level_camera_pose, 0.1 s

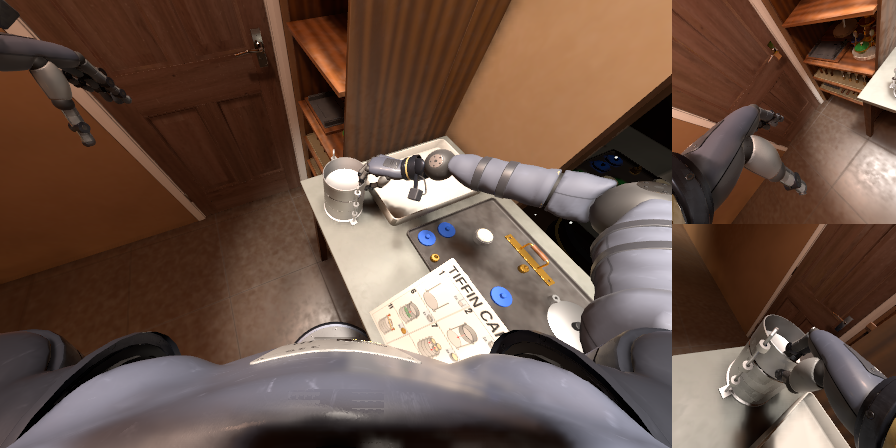R 91 536 448, -33 94 12, -83 -35 43, 0, tips 15 42 123, 24 54 125, 7 54 125, -10 43 56, -22 41 51. L -403 242 360, 0 100 0, 1 0 -100, 96, tips 15 12 123, 21 -106 124, 4 -106 125, -13 -107 122, -28 -104 102. Base. Camera 1485, 0 86 51, 100 0 0
R523634362467594512417465543000t500500500i500500500m500500500r500500500l500500500 L399561340500600500501500400096t500500500i500500500m500500500r500500500l500500500 B500500500

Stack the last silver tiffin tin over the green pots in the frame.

R523635362467593513417465543000t505536479i495481490m498479486r500499500l501499501
